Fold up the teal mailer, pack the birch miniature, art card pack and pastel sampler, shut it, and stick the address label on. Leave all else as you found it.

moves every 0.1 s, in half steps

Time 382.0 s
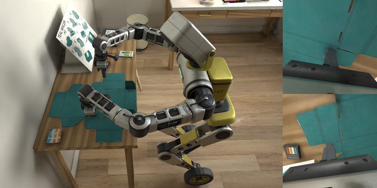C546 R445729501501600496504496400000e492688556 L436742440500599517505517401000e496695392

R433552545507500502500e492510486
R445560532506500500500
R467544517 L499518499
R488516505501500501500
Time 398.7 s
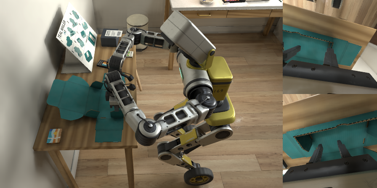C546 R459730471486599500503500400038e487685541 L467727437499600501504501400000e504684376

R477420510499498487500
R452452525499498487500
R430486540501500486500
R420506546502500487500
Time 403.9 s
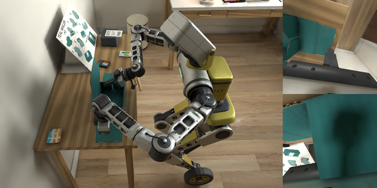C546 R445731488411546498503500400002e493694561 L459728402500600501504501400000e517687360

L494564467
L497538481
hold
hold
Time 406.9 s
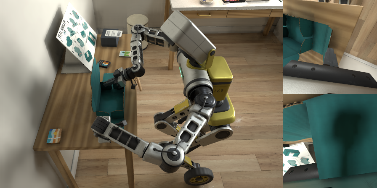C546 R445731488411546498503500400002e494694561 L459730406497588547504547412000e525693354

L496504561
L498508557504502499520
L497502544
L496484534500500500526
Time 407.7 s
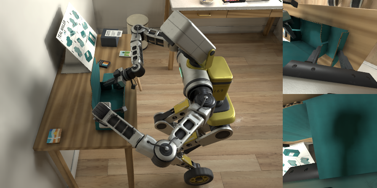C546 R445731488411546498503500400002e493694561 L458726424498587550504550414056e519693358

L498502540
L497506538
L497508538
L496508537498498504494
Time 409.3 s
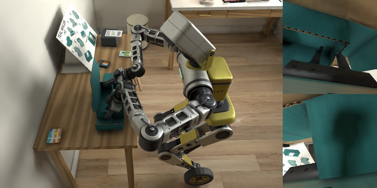C546 R445731488411546498503500400002e493694561 L453736438448586499504501400036e507686371

L493506490493500534500
L495504494499500525492
L497502497501500513500
L499502496500500503493
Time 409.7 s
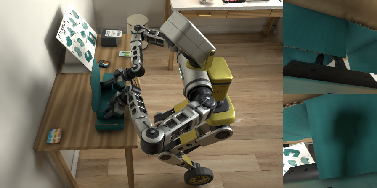C546 R445731488411546498503500400002e494694561 L453737437436577498504500400028e508688369

hold
L499504496500500500495
L499504496
L499502496500500500495
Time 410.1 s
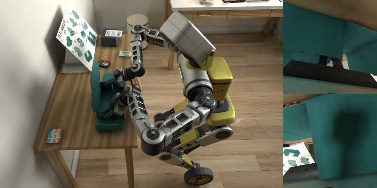C546 R445731488411546498503500400002e494694561 L453737436435576498504500400011e509688369

hold
hold
L500500500500500500488
hold
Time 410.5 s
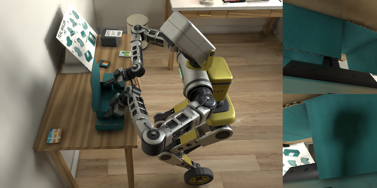C546 R445731488411546498503500400002e494694561 L453737435435576497504500400002e509688368

L499502501
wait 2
L500492503501500499521
L501478501
L506456500503502492500e506470497
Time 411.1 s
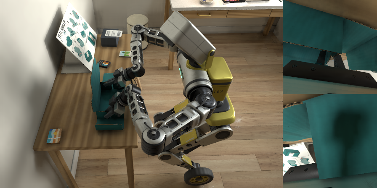C546 R445731488411546498503500400002e494694561 L453735435436577498504501400023e509687368

L509436498506502483500e512458492
L510426491510502475500
L511430479511504468500
L512452457513506467500
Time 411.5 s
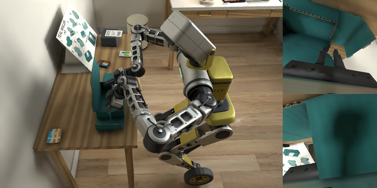C546 R445731488411546498503500400002e493694561 L455719433450586505502507400023e513679366

L513480431513504467476
L510498417513504467500
L509504418513504467500
L509512421513504467500
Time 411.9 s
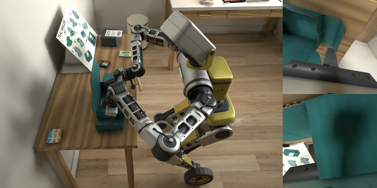C546 R445731488411546498503500400002e494694561 L458717417473595516502517401000e521682358

L509522427513504467500
L505546455511504468500e502518496
L501570486511504471500e487522507
L500582506506502483500e487528507
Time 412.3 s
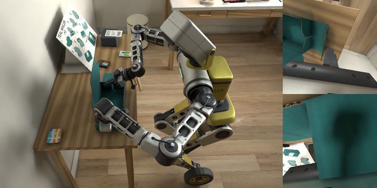C546 R445731488411546498503500400002e493693561 L459726407496597525504526403000e522686357

L498580513e496528501
L498566521500500500500e491520505
L497552530
L497530530
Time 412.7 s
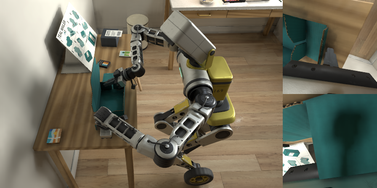C546 R445731488411546498503500400002e493694561 L459740411499596526504526404000e520691358

L499512523
L498492515508500500500
L497478514520500501500
L498470521527500500500
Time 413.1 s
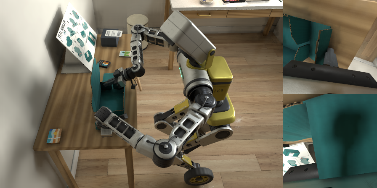C546 R445731488411546498503500400002e494694561 L459740414499595532504532405000e520692358

L497464530528500501500
L498464540525500501500
L497466547521502502500
R501520501 L497480532513502502500
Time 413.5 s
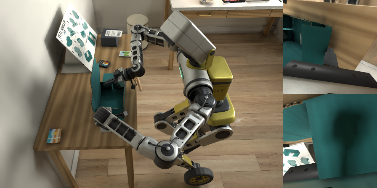C546 R445731488411546498503500400002e493694561 L459732421498588548504548412000e520692357

R501520501 L498492513506500500500
R500520500
L500500500
L500500503
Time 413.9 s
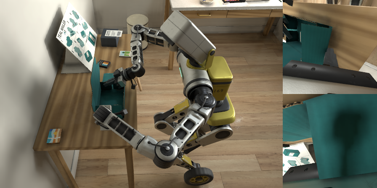C546 R445731488411546498503500400002e494694561 L459731423498586550504550414000e520693357

L498492515
L495482530500500500520
L495484527
L496488517500500500539
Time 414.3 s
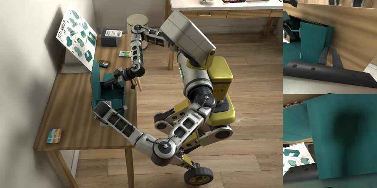C546 R445731488411546497503500400002e494694561 L458728427498587550503550413019e518692359

L497492508
L497492508501500499516
L497496511
L498500518
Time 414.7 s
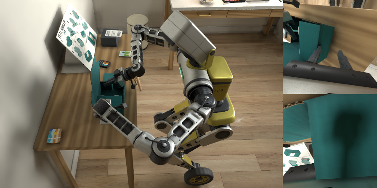C546 R445731488412547498502499400003e494694561 L458726428498587550504550413052e517691360

L497502527501500501500
L496506539
R502520493 L494508549498496507500e485494514
R503520489503494500500 L491510555494494514500e487484515
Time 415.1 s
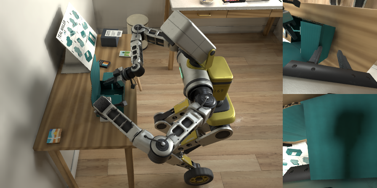C546 R444731490412547500500500400004e494693561 L458726430497587549504549413049e516690361

Re496506493 L491514555485492519500e479480522
L489522553475490520500e475486526
L488524552474492522500e469480534
L488526546475494523503
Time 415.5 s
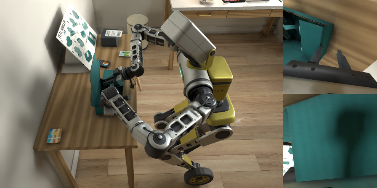C546 R444731492412547503497501400019e494693562 L456728436481593530505532405047e512685365

L490538536474496522500
R504518475 L490548525471496521504
L491556517471496521500
L488564508471496521500
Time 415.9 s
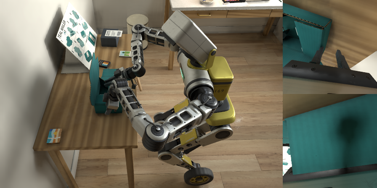C546 R446732490412547501500501400017e494693561 L455727438461591512503514401041e510681369

L487568504475496523500
R493508501500500497500 L493508501505500493500
hold
L494506505502500490496
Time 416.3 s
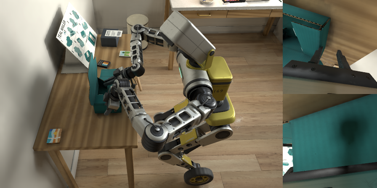C546 R445732490413549502498500400011e494693561 L454728438458590511504514401045e510681368

hold
L499504501
R498508491
hold
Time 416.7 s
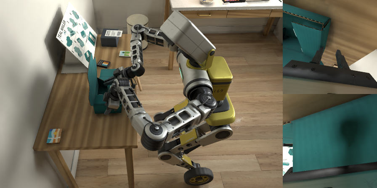C546 R445732490413549502498500400010e494693561 L454728438459591510505513401040e510680369

R497508494 L500506503
hold
L501504504
L503498503
L506494503504504496500
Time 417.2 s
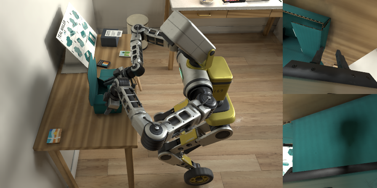C546 R445732490413549502498500400010e494693561 L454727437459591509505512401040e510680369

L507492505514504492500
L507494505523504487500
R497510494503498503500 L506494503530506483500
L504494504533508483500
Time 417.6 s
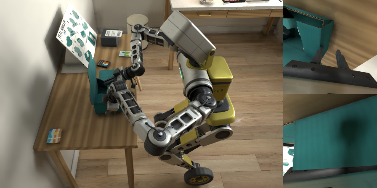C546 R445731490413549502498500400008e494693561 L455726438467591526506529405040e513683365

L501496504536510483500
L500496508536510483500
L498498513533510486500
L497500511532512487500
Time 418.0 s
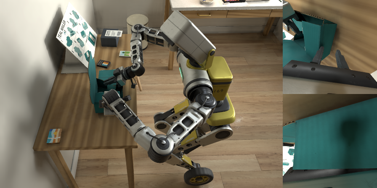C546 R445731490413549502498500400008e494693561 L455725438480585549504550414039e516689361

L497504511532512487500
L497504511527510488500
hold
hold
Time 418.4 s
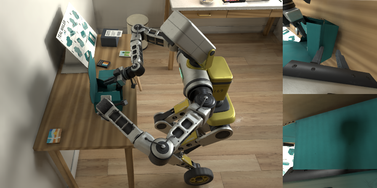C546 R445731490412548502498500400008e494693561 L455726438488578561503562421040e517694361

hold
L503512500503500492500
L507524493503502486500e500506500
L506528489500502489500e501502499
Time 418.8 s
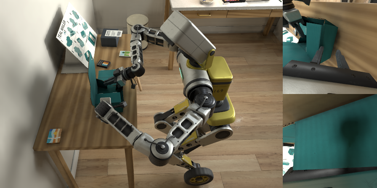C546 R445731490412548502497500400007e493693560 L456729437494578562506562422041e516694361

L502522487496500496500
L501516477493498498500
R499510499501494501500 L503516465487500498500
L502514458485500498500
